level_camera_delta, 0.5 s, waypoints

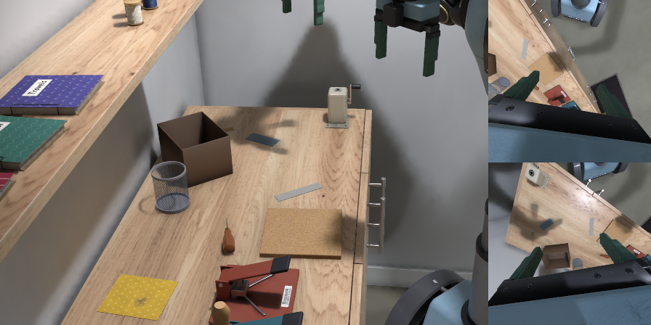R 101 502 1537, 0 100 1, 54 1 -84, 110. L 265 491 1191, 0 100 0, 57 0 -82, 110. Camera 893, -3 50 86, 100 7 0

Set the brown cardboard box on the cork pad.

R430543494514553513500 L500500500
